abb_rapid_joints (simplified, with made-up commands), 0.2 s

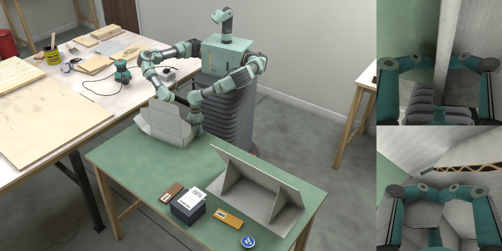R joints 100 24 -121 96 -123 72 117, 578 -137 6, 31 -6 -95, -47 86 -21, 2, tips 0 -7 127, 4 3 127, -13 -8 133. L joints 108 11 -126 101 -97 66 11, 470 38 15, 4 0 -100, 60 -80 2, 23, tips 0 21 136, 17 -9 133, -17 -9 133. Torso joints 282. Base. Camera 1721 837 1236, -65 -44 -62, -53 85 -4
T_ROB_R: MoveAbsJ [100.5,23.9,-120.7,96.0,-122.8,71.8,117.1], v10, fine, tool0;
T_ROB_R: g_MoveTo 2.1;
T_ROB_R: Set_thumb [0.0,-7.1,127.3];
T_ROB_R: Set_index [4.0,2.9,126.9];
T_ROB_R: Set_middle [-12.6,-8.3,133.3];
T_ROB_L: MoveAbsJ [107.9,11.3,-125.7,101.4,-97.1,65.5,10.9], v10, fine, tool0;
T_ROB_L: g_MoveTo 23.4;
T_ROB_L: Set_thumb [0.0,20.9,135.8];
T_ROB_L: Set_index [16.7,-8.8,133.0];
T_ROB_L: Set_middle [-16.8,-9.5,133.4];
Set_torso [281.8];
Set_base [0.0,0.0,0.0];

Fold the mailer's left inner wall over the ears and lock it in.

T_ROB_R: MoveAbsJ [99.1,23.8,-121.2,94.9,-122.5,71.5,117.1], v50, fine, tool0;
T_ROB_R: g_MoveTo 12.1;
T_ROB_R: Set_thumb [0.0,4.4,119.9];
T_ROB_R: Set_index [-10.8,-6.4,113.5];
T_ROB_R: Set_middle [22.7,-13.7,102.9];
T_ROB_L: MoveAbsJ [106.7,11.1,-126.3,101.0,-97.8,65.0,11.5], v50, fine, tool0;
T_ROB_L: g_MoveTo 4.1;
T_ROB_L: Set_thumb [0.0,16.8,133.5];
T_ROB_L: Set_index [11.9,-6.8,132.2];
T_ROB_L: Set_middle [-12.3,-7.1,132.6];
Set_base [0.0,0.1,0.0];
